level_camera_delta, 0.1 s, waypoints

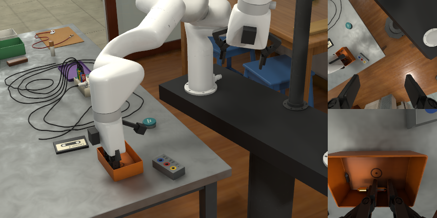R -183 870 1269, 0 100 0, 44 0 -90, 21. L 176 580 1286, -12 98 16, 98 14 -12, 89. Camera 1699, -2 49 87, 100 4 0

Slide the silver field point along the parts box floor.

R503501498500520500493
